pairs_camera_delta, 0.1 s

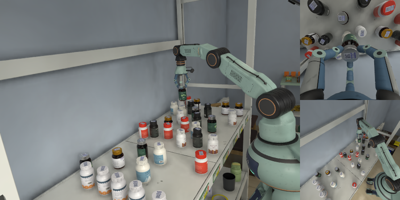R 227 -97 1537, 9 96 27, -95 17 -28, 40, tips 0 -27 146, 25 14 146, -24 14 146. Base. Camera 601, -8 -96 -27

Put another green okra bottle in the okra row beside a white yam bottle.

position x=-50 y=+34 z=-16 rotation rx=-1.7 ry=-17.5 rz=-4.8 grip=-15 thumb thumb_x=+0 thumb_y=+13 thumb_z=-5 index index_x=-15 index_y=-11 index_z=-7 middle middle_x=+14 middle_y=-8 middle_z=-6
